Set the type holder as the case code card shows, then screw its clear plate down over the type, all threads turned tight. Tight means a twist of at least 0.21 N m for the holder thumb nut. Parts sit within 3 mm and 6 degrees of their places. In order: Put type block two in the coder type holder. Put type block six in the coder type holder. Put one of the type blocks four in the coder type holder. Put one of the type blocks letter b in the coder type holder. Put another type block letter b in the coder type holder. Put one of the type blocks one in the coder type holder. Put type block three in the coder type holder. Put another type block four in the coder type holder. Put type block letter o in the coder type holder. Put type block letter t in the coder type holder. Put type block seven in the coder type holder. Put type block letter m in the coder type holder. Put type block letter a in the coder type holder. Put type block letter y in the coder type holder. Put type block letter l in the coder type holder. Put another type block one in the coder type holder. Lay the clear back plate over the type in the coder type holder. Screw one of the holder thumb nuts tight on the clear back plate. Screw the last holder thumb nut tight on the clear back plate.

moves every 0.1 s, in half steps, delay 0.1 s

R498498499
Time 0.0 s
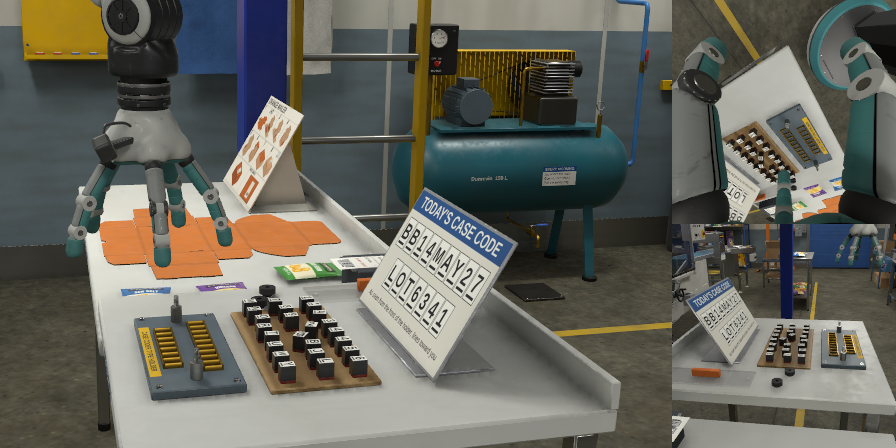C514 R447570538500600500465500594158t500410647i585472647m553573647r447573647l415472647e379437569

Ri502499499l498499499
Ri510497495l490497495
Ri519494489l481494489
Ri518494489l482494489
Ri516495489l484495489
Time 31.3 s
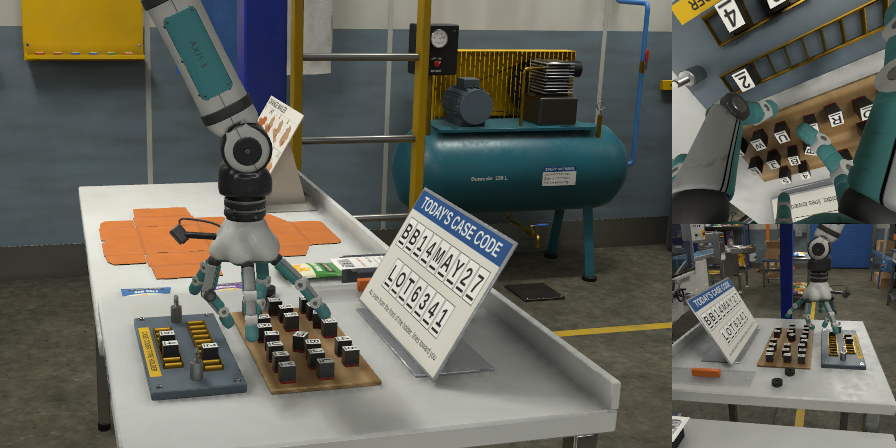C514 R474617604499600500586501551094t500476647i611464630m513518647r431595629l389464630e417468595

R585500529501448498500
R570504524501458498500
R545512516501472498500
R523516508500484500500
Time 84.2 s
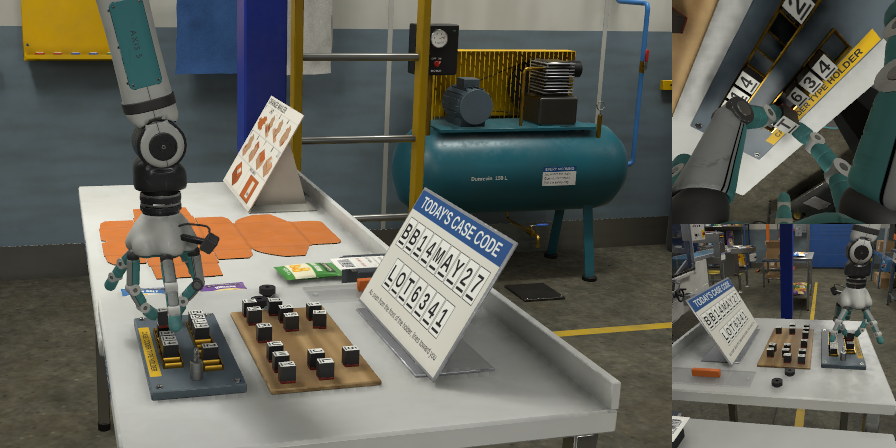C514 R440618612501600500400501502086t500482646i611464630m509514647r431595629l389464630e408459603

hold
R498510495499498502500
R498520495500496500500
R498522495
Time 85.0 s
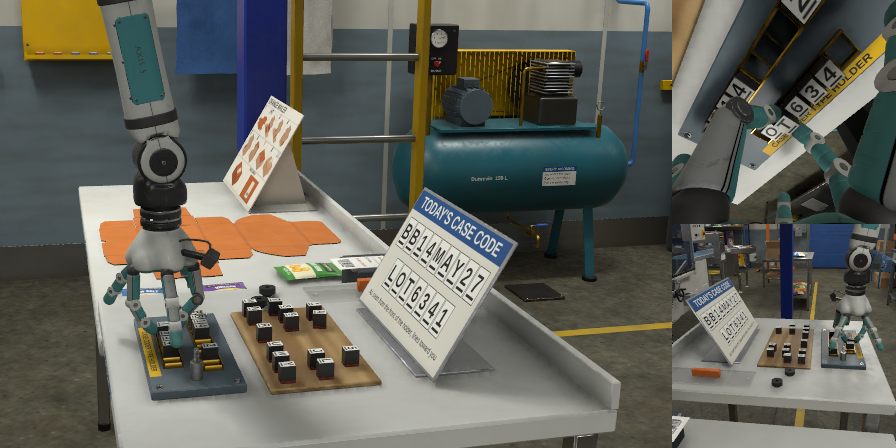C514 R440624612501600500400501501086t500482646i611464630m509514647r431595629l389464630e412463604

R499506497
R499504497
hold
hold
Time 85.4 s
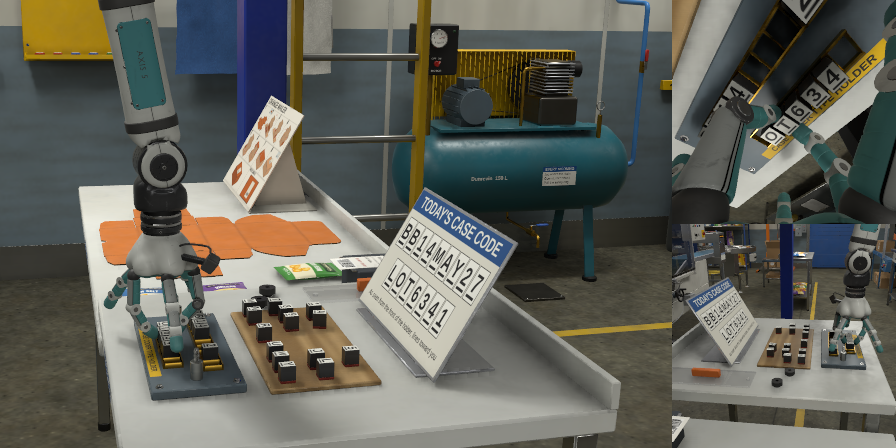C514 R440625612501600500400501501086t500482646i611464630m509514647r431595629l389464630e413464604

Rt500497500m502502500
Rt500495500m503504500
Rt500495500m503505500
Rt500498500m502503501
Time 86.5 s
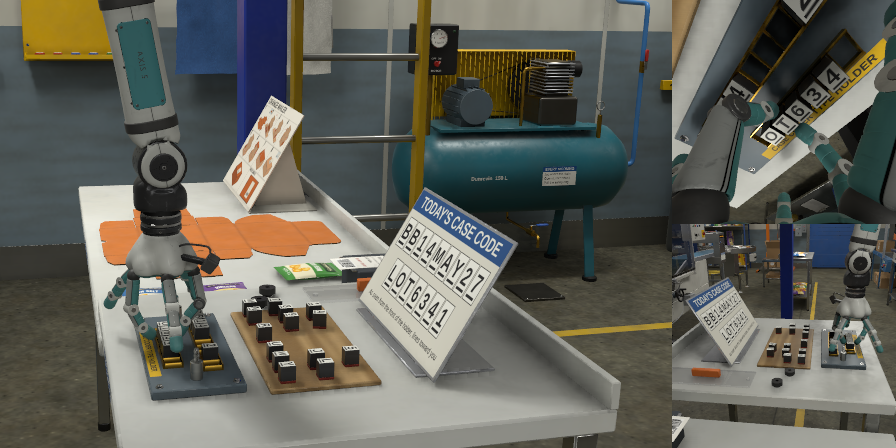C514 R440625612501600500400501501091t500477647i611464630m512517647r431595629l389464630e413464604

R500466500500504500500
R509466510500526500500
R521476520502552501500
R529488525502572501500
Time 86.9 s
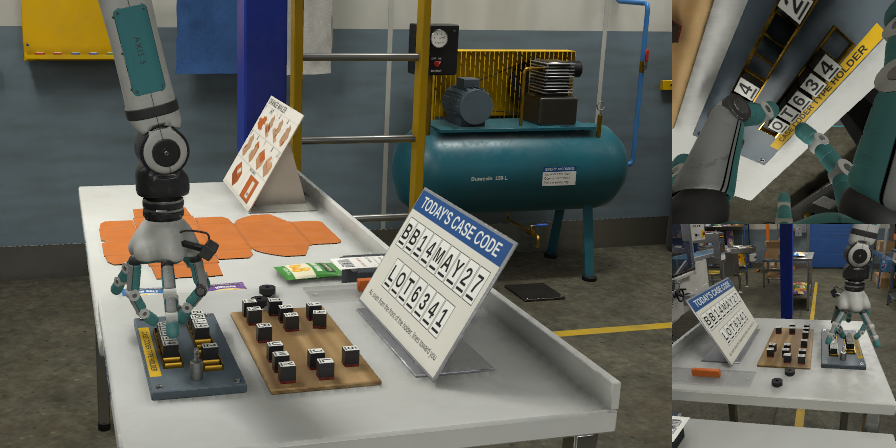C514 R441620613501600500401501514091t500477647i611464630m512517647r431595629l389464630e410461604

R533494528500582500500
R534498531500584500500
R533498533500584500500
R534498531500586500500
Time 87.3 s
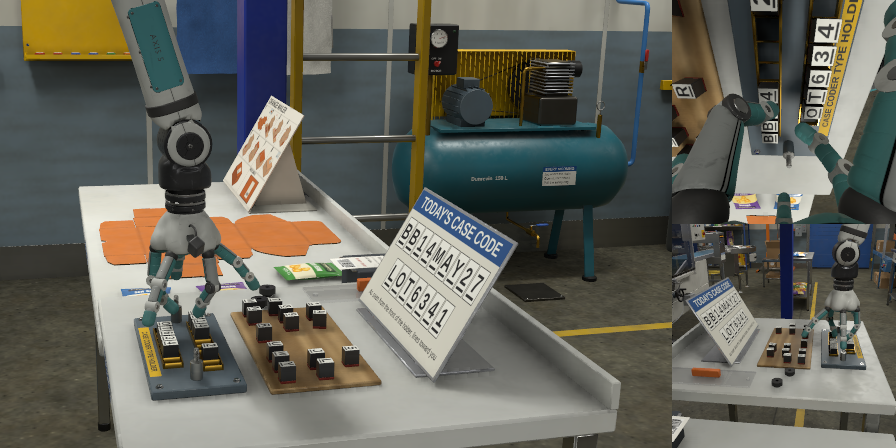C514 R449619620500600499426501567091t500477647i611464630m512517647r431595629l389464630e410462606

R534498531502586501500
R534500531502586501500
R534498531500586500500
R534498531500586500500
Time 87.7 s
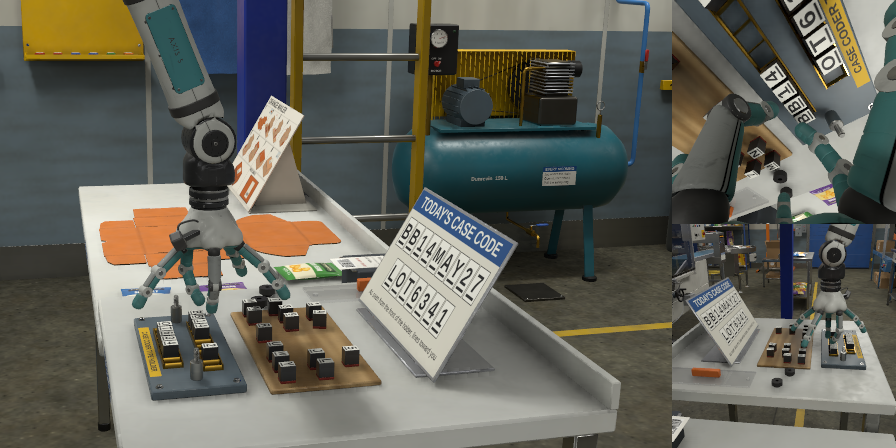C514 R456619627499600500482500598091t500477647i611464630m512517647r431595629l389464630e412466610

R534498531501586498500
R534498531501586498500
R534498531501586498500
R534498531503586499500
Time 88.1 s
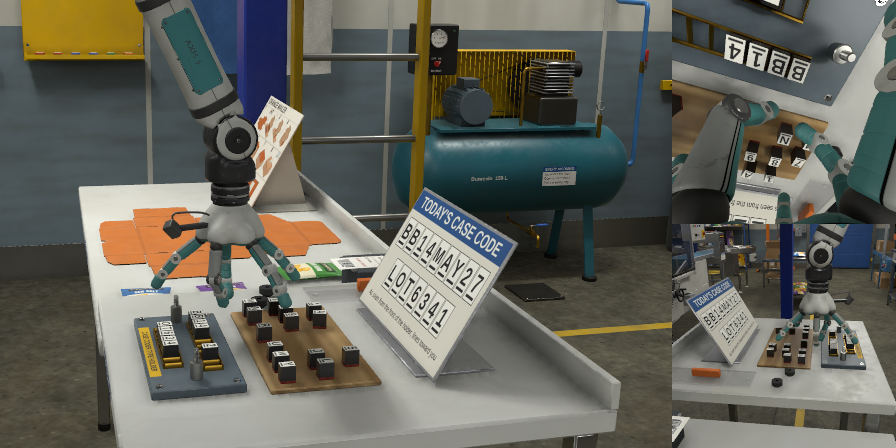C514 R464619634500600499544501590091t500477647i611464630m512517647r431595629l389464630e413469613

R532498530502586501500
R534496531500586500500
R534498531500586500500
R534498529501586498500
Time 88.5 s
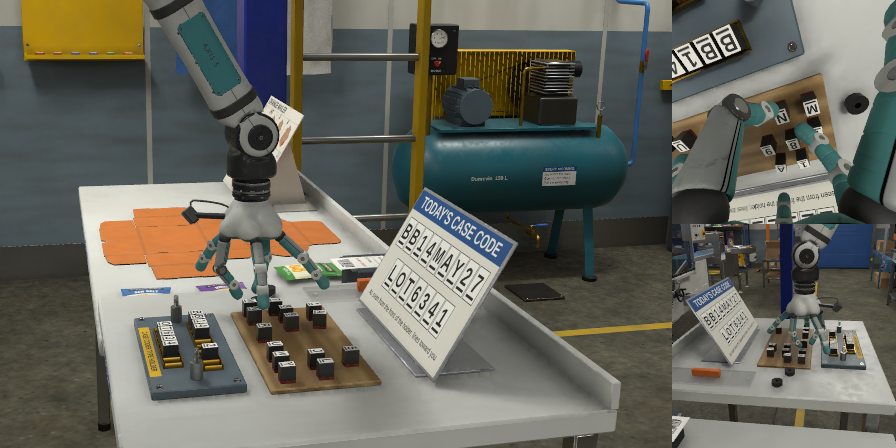C514 R471619642500600499589501545091t500477647i611464630m512517647r431595629l389464630e415474616

R533498528501584498500
R531498528501574498500
R524500523502564501500
R516504514502546501500
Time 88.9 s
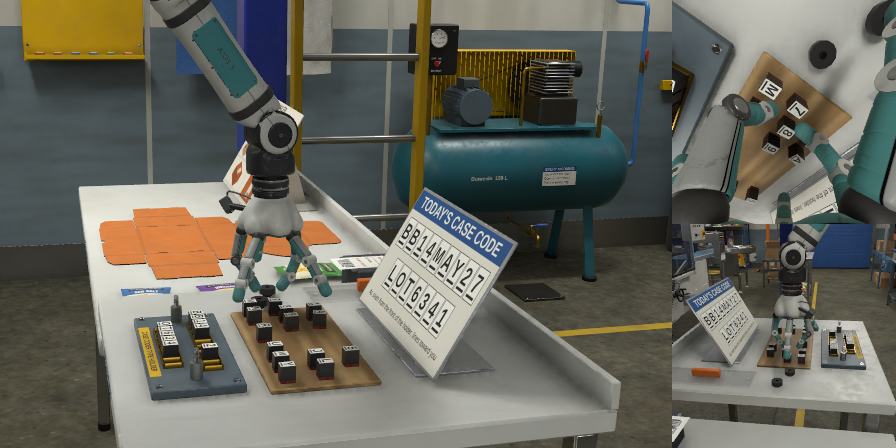C514 R479619648500600499599500488091t500477647i611464630m512517647r431595629l389464630e417479618

R511510506501528498500
R504506501501512498500
hold
hold
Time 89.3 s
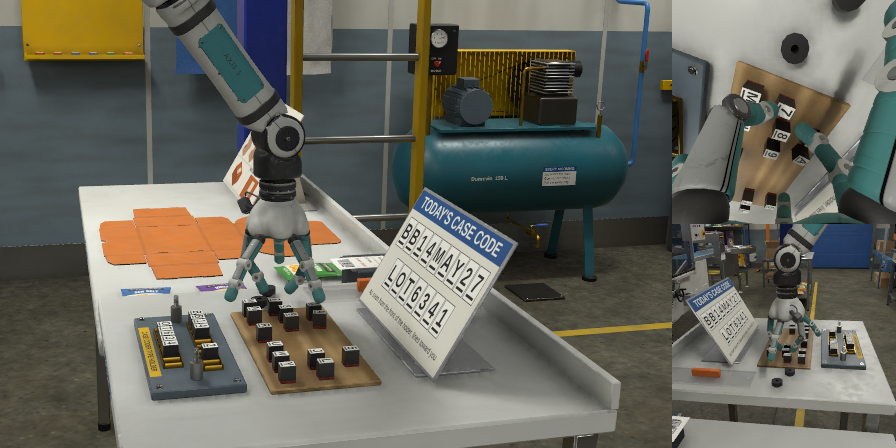C514 R481620650500600500595500470091t500477647i611464630m512517647r431595629l389464630e418483619

hold
R496510499
R496522499
R496524499
R498518499
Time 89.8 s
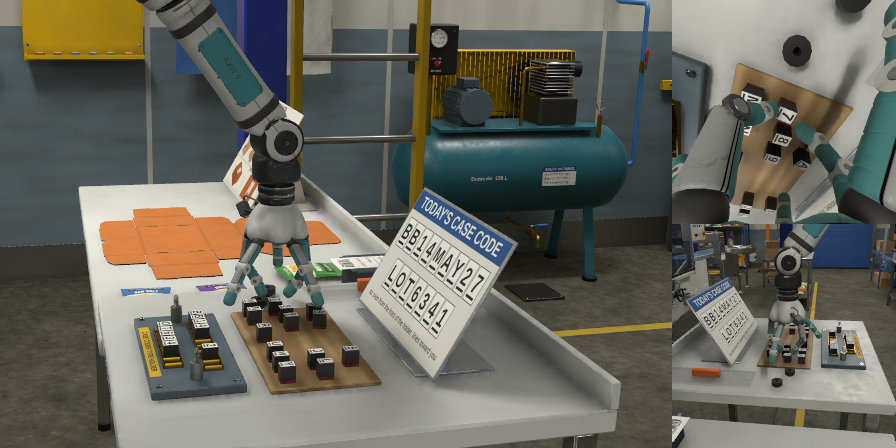C514 R480623650500600500596500470091t500477647i611464630m512517647r431595629l389464630e419484620

R497514497
R499508497
R499502497
hold
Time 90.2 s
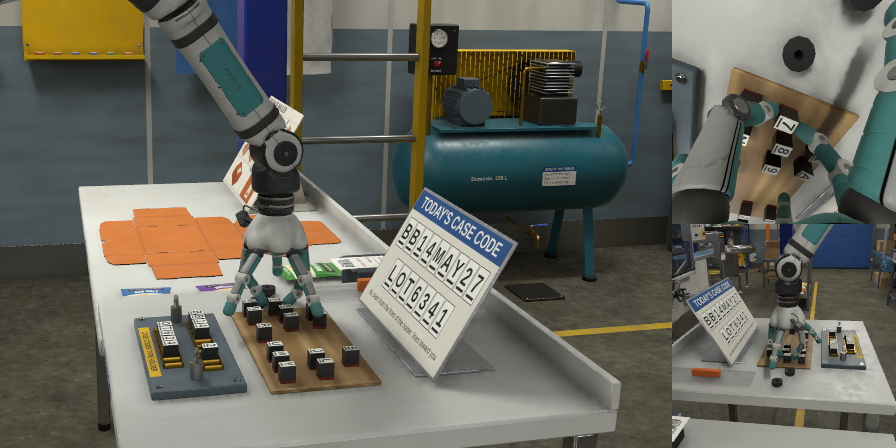C514 R480626650500600500596500470091t500477647i611464630m512517647r431595629l389464630e419487620

R499498497
hold
Rt500504500m498496500
hold
hold
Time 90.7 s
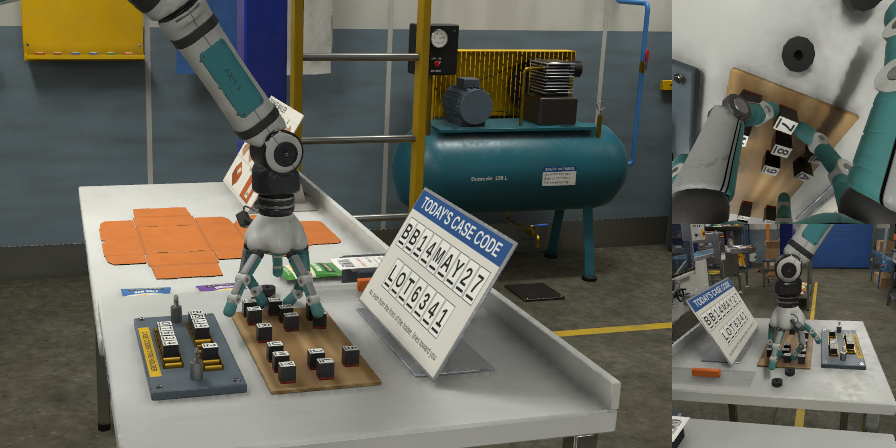C514 R480627650500600500596500470090t500478647i611464630m512516647r431595629l389464630e419487620

Rt500503499m498497499
Rt500505498m497496498
Rt500506498m496495497
Rt500506497m495494496
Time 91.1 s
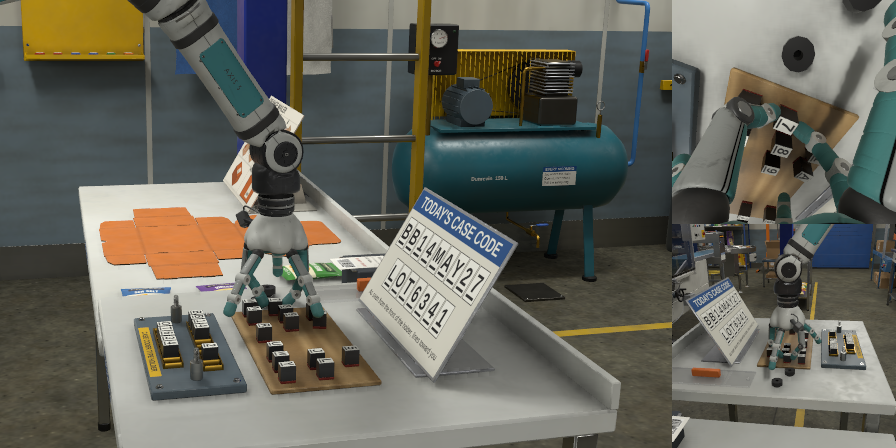C514 R480627650500600500596500470087t500481647i611464630m510515647r431595629l389464630e419487620

Rt500506497m496492496
Rm497490495
hold
hold
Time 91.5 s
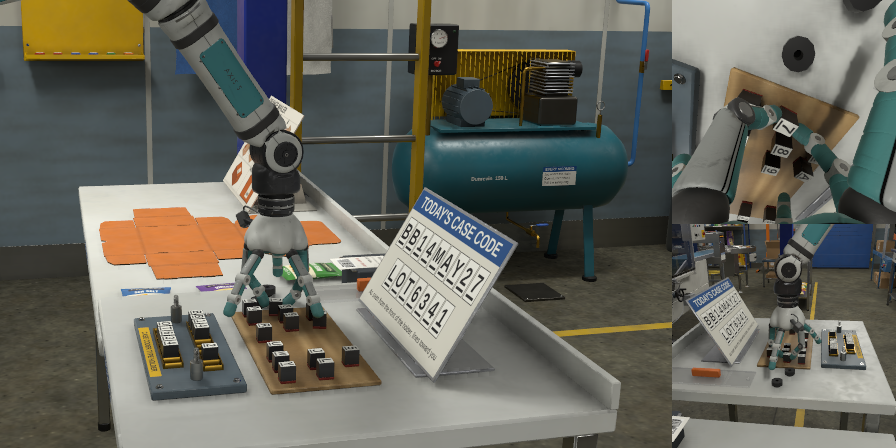C514 R480627650500600500596500470086t500482646i611464630m508515647r431595629l389464630e419487620

R499482497
R498464495
R494448481500498500500
R486446461500496500500
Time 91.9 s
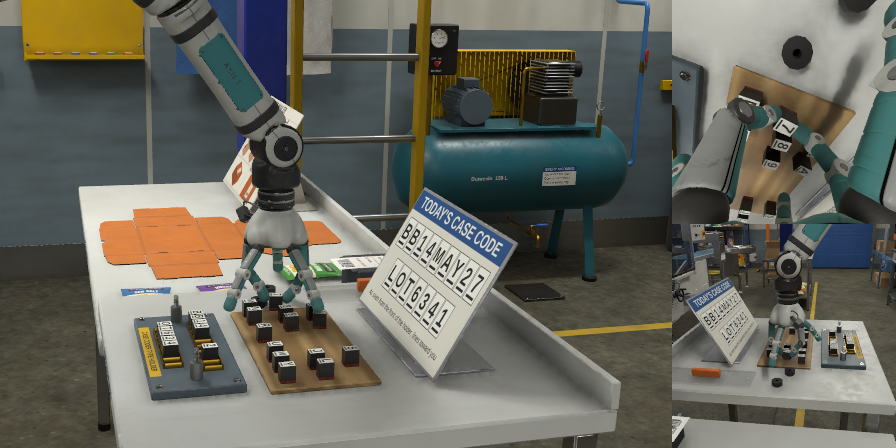C514 R480623650500600500596500470086t500482646i611464630m509515647r431595629l389464630e419484620

R477462431500494500500
R470484403499492502500
R466496391499492502500
R464498390500492500500
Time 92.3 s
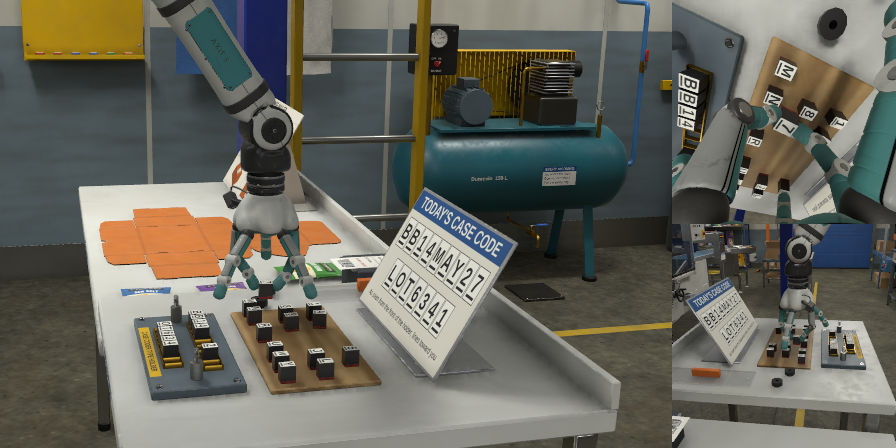C514 R476616636500600500597500475086t500482646i611464630m509515647r431595629l389464630e416473612

R464498390500492500500
R464498390500492500500
R464498390500492500500
R465498393497490501500
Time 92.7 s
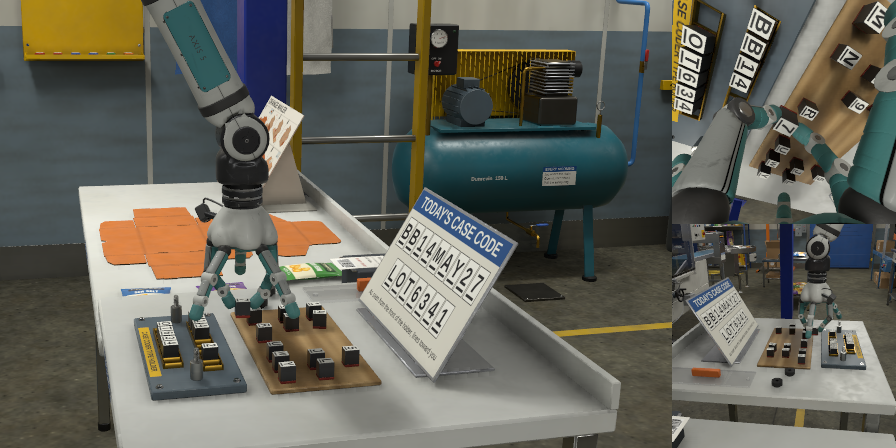C514 R468616613500600501598500481086t500482646i611464630m509515647r431595629l389464630e415466600

R468502404497492501500
R473504419498494499500
R480510442500496500500
R488512466
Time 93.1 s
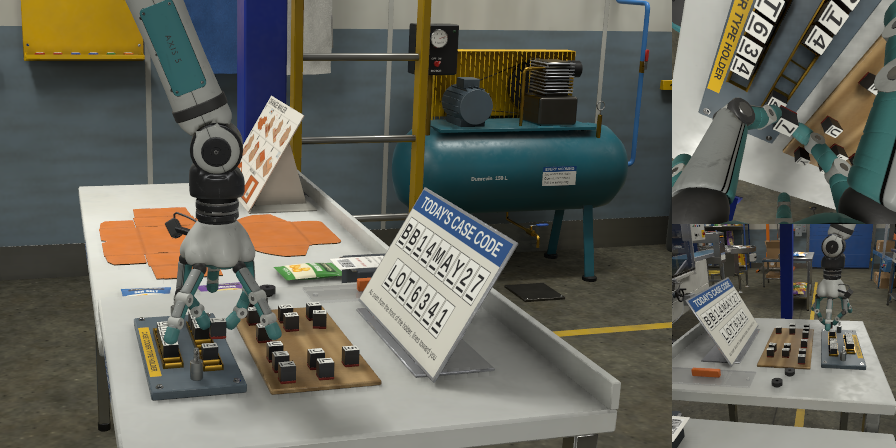C514 R461616593500600500599500487086t500482646i611464630m509515647r431595629l389464630e414463589

R494508485
R497502497
R497498501498500499500
R498498499
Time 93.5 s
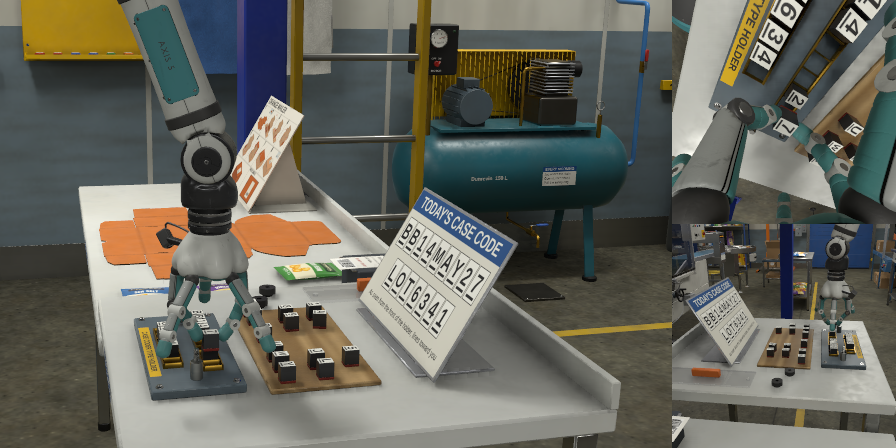C514 R460618588500600500599500487086t500482646i611464630m509515647r431595629l389464630e415464586

hold
R500500500
R502510501
R503518499500502500500
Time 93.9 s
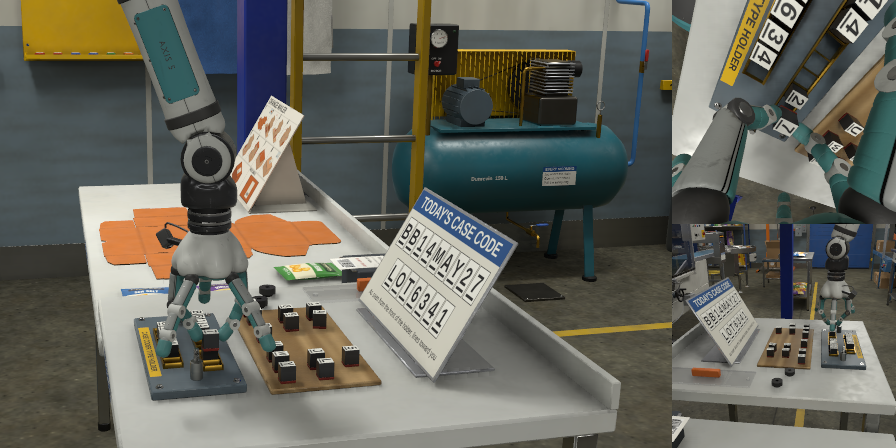C514 R460618588500600500599500487086t500482646i611464630m509515647r431595629l389464630e415464587

R503520499
R501518498
R498514499
R498510499
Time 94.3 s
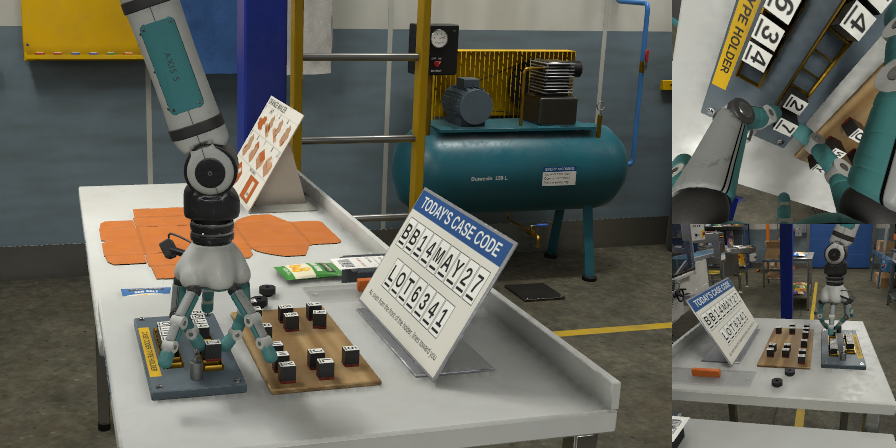C514 R461622588500600500599500487086t500482646i611464630m509515647r431595629l389464630e418467587

R498508499
R498506499
R498504499
hold
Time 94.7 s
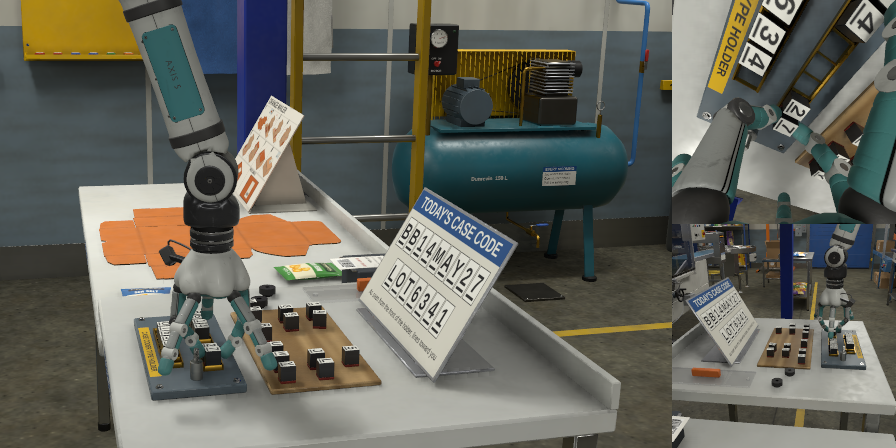C514 R461625588500600500599500487086t500482646i611464630m509515647r431595629l389464630e419469587

R500500500
hold
hold
hold
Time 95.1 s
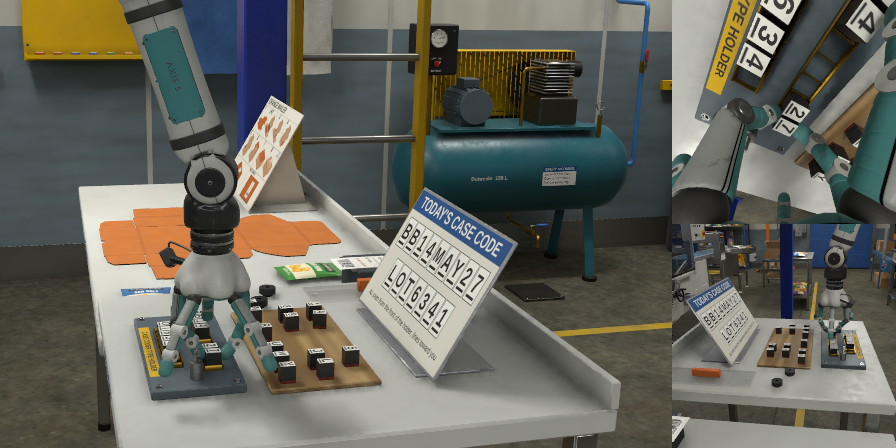C514 R461625588500600500599500487086t500482646i611464630m509515647r431595629l389464630e419469587

Rt500489500m504506500
Rt500489498
Rt500490497m504506500
Rt500497500m503503500
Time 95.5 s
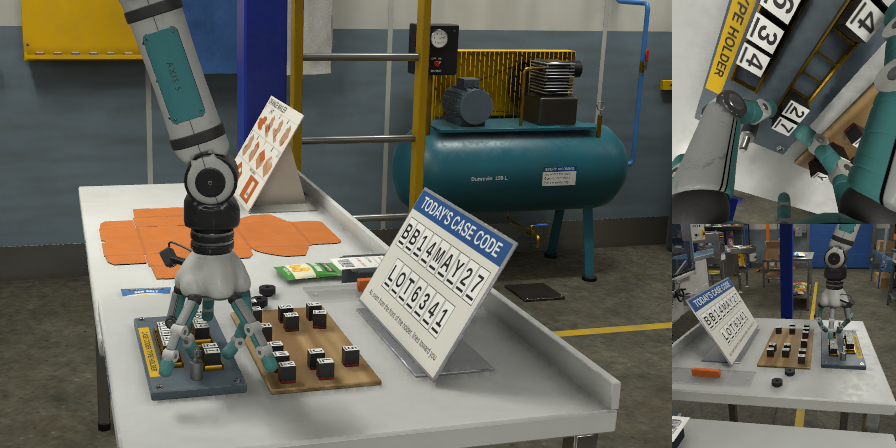C514 R461625588500600500599500487095t500473645i611464630m511519646r431595629l389464630e419469587

Rt500502502m501499500
Rt500504502
Rt500504501
hold
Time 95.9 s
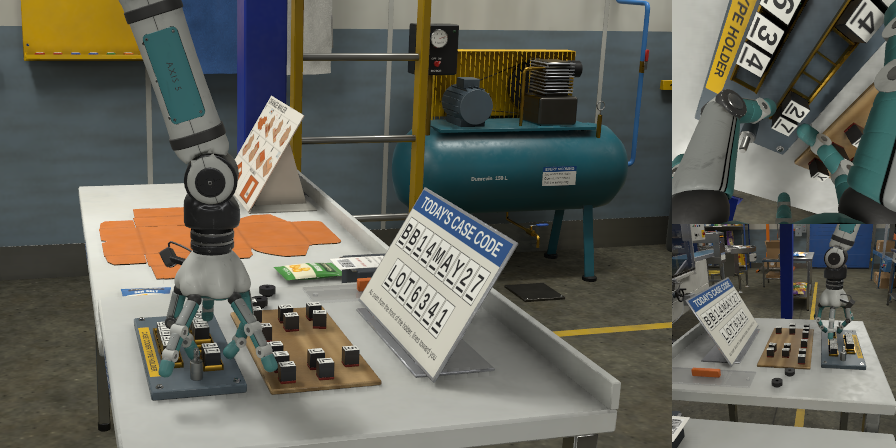C514 R461625588500600500599500487095t500474646i611464630m513519646r431595629l389464630e419469587

hold
hold
R499480497
R499464504
R503466535
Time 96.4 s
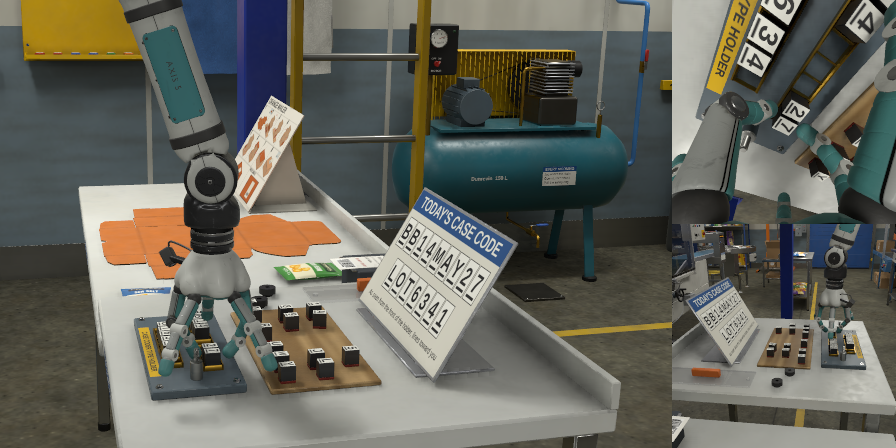C514 R461624588500600500599500487094t500476647i611464630m513519646r431595629l389464630e418468587

R507478570502498501500
R515488598500496500500
R518494612500496500500
R516498618500496500500
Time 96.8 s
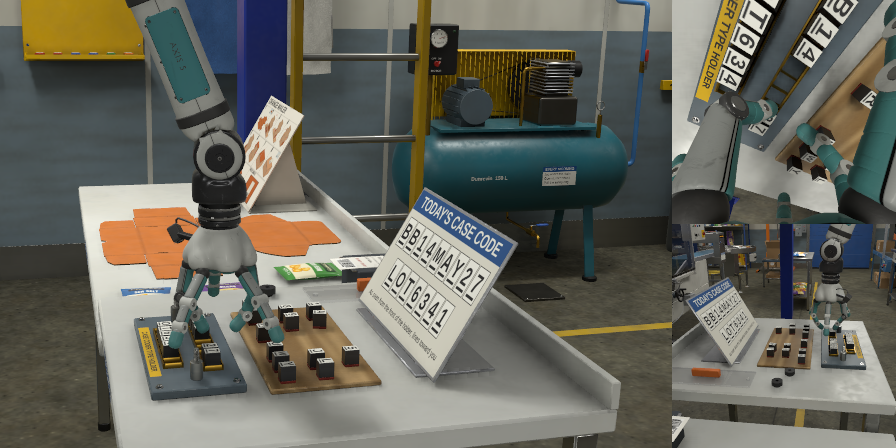C514 R463619602500600500599500488094t500476647i611464630m513518646r431595629l389464630e416466595

R517498616502496501500
R517498616502496501500
R516498613503496499500
R515498603503496499500
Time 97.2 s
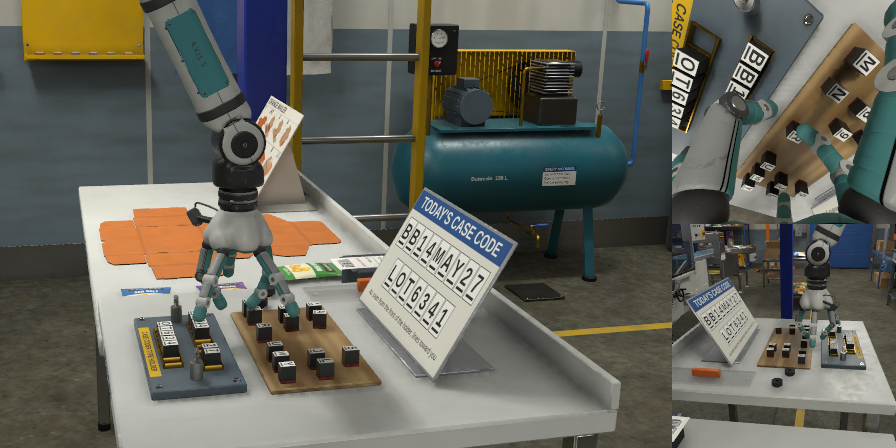C514 R467619627500600499600500491094t500476647i611464630m513518646r431595629l389464630e415470609

R513500585502496501500
R508504558
R505508534
R502506511
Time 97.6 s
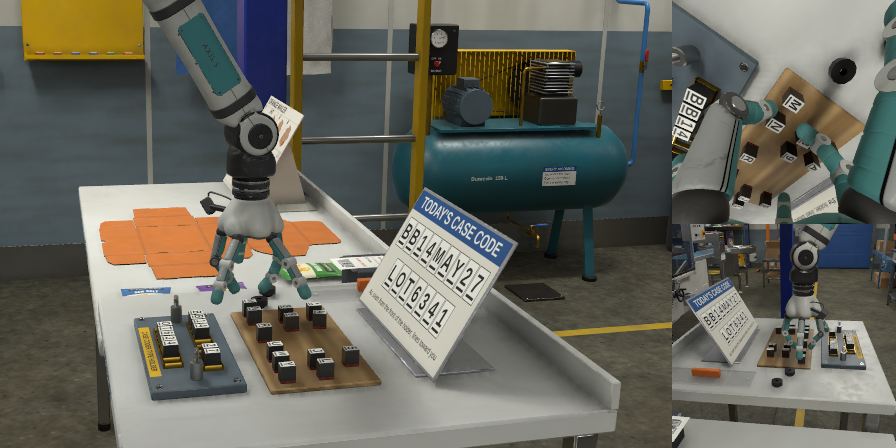C514 R470619646500600500600500493094t500476647i611464630m513518646r431595629l389464630e415475618

hold
R499498497
hold
R499500497
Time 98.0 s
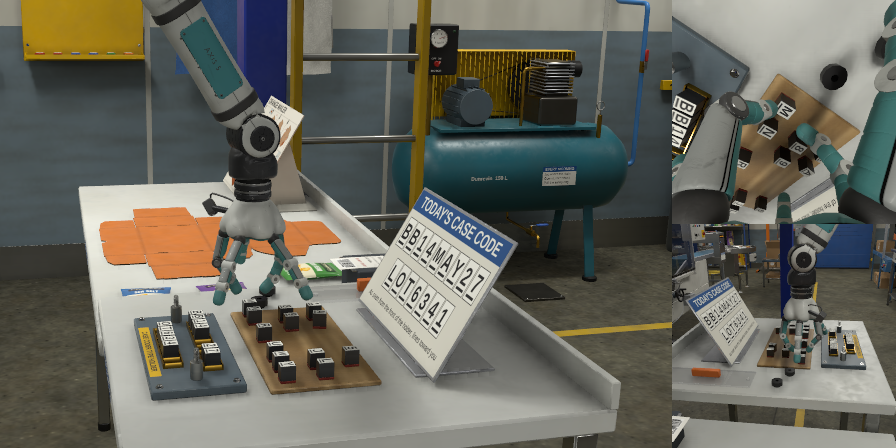C514 R471620648500600500600500493094t500476647i611464630m513518646r431595629l389464630e415477619

R497512497500498500500
R495522496500496500500
R495524496
R499518497
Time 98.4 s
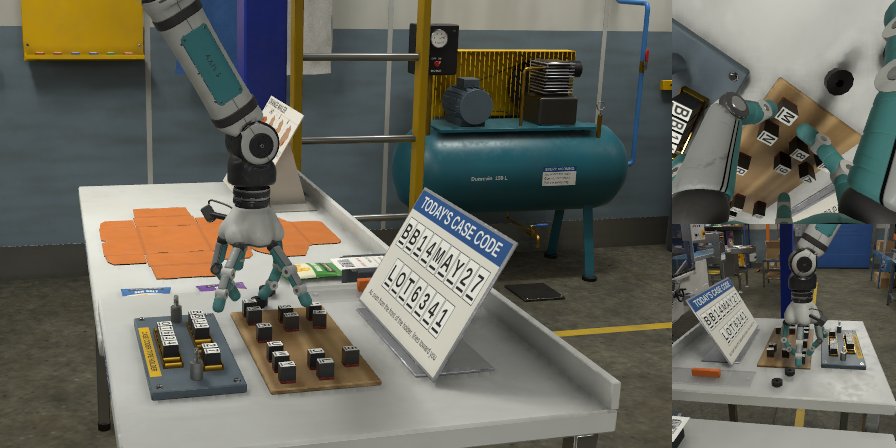C514 R470624648499600500600501495094t500476647i611464630m513518646r431595629l389464630e416479620

R501512498501500498500
R499508497
R497504497
hold
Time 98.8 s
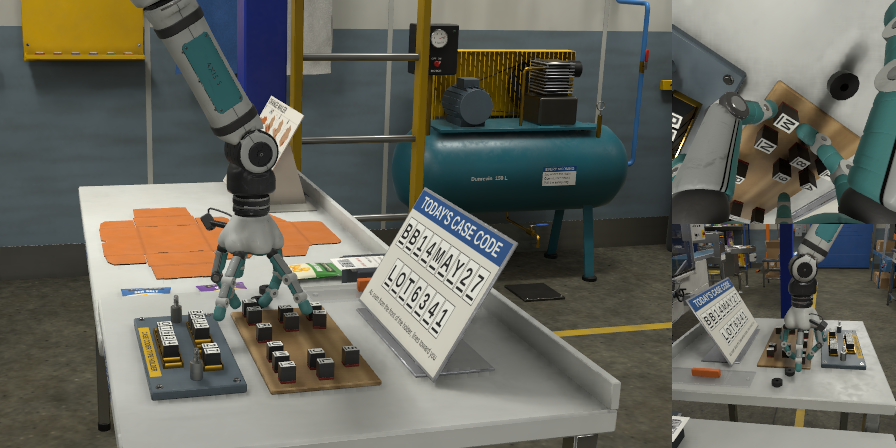C514 R470627648500600500600500495094t500476647i611464630m513518646r431595629l389464630e417481620

hold
hold
Rt500506500m497495500
hold
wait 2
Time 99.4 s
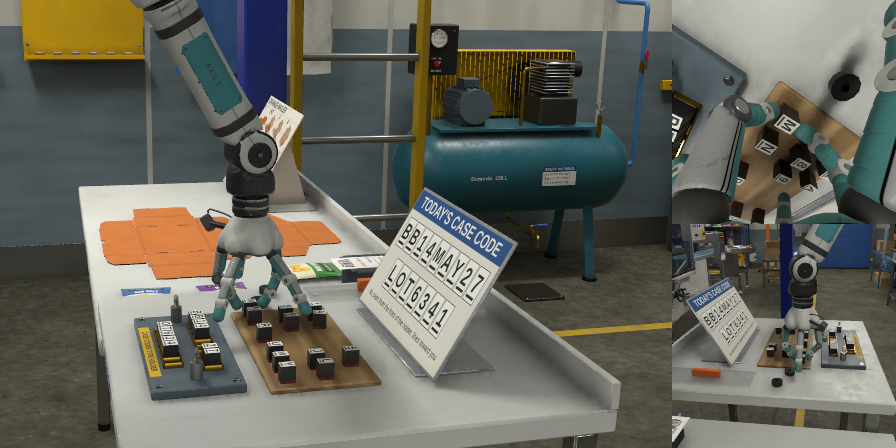C514 R470627648500600500600500495089t500480647i611464630m511516647r431595629l389464630e417481620

Rt500503500m498497500
Rt500504499m497495499
Rm496494499
Rt500505498m495493497
Rt500505497m495492496
Rt500506496m496493495
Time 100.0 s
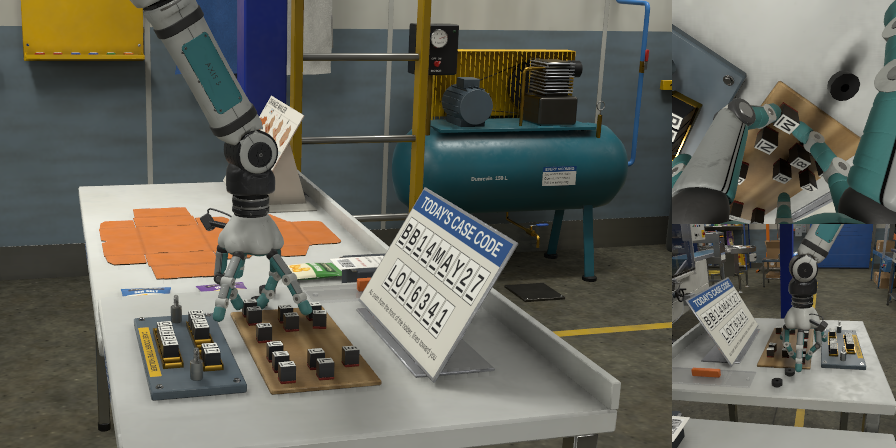C514 R470627648500600500600500495086t500481647i611464630m509514648r431595629l389464630e417481620

hold
hold
R499480497
R498462495
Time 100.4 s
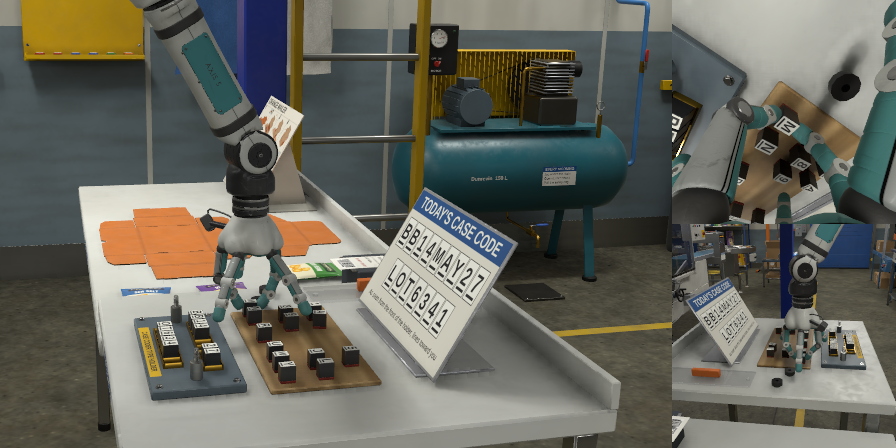C514 R470627648500600500600500495086t500482646i611464630m509515647r431595629l389464630e417481620

R492448480
R485448459
R475462426
R465484399
